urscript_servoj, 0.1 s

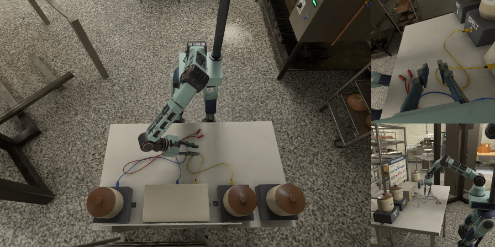R joints 0 59 -40 82 70 101 28, 540 -20 92, -6 80 -60, 100 7 0, 29. Torso joints 369. Base. Camera 883 -57 1092, -45 -1 -89, 1 100 -2
servoj([0.0051, 1.0371, -0.6960, 1.4340, 1.2239, 1.7584, 0.4854])
rq_move(202)
set_torso([0.369])
set_base([0.000, 0.000, 0.0000])

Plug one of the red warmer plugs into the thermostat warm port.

servoj([0.0522, 1.0513, -0.6118, 1.3340, 1.0855, 1.7903, 0.4412])
set_base([0.000, 0.000, -0.0001])
